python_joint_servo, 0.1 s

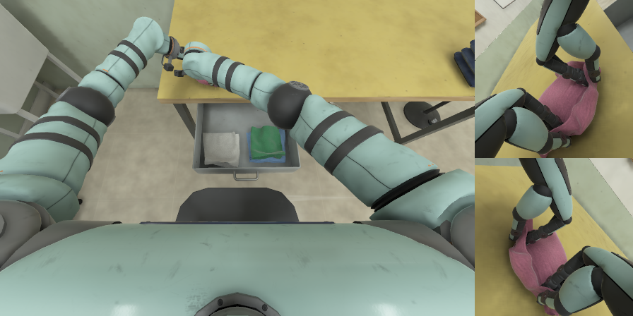R joints 81 -6 -61 35 47 -82 98, 619 100 821, 3 -2 -100, 98 -18 4, 0, tips 14 28 104, 18 40 105, 3 41 105. L joints 65 32 -41 46 103 -66 -30, 666 168 820, 3 -3 -100, -55 83 -4, 4, tips 14 -28 106, 18 -45 106, 6 -45 104. Torso joints 227. Base. Head 0 63. Camera 128 1 1322, 32 0 -95, 0 -100 0
right.servo_j([1.415, -0.106, -1.063, 0.617, 0.815, -1.426, 1.713])
right.gripper.move(0.000)
right.move_thumb(0.014, 0.028, 0.104)
right.move_index(0.018, 0.040, 0.105)
right.move_middle(0.003, 0.041, 0.105)
left.servo_j([1.141, 0.564, -0.719, 0.806, 1.797, -1.153, -0.515])
left.gripper.move(0.004)
left.move_thumb(0.014, -0.028, 0.106)
left.move_index(0.018, -0.045, 0.106)
left.move_middle(0.006, -0.045, 0.104)
torso.move(0.227)
base.move(0.000, 0.000, 0.000)
head.move(-0.001, 1.100)

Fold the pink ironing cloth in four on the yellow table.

right.servo_j([1.463, -0.070, -1.157, 0.675, 0.922, -1.494, 1.803])
right.move_thumb(0.018, 0.063, 0.086)
right.move_index(0.015, 0.018, 0.092)
right.move_middle(0.005, 0.030, 0.099)
left.servo_j([1.149, 0.590, -0.712, 0.849, 1.812, -1.180, -0.508])
left.gripper.move(0.000)
left.move_thumb(0.018, -0.067, 0.085)
left.move_index(0.015, -0.019, 0.092)
left.move_middle(0.004, -0.035, 0.099)
torso.move(0.226)
head.move(-0.002, 1.099)
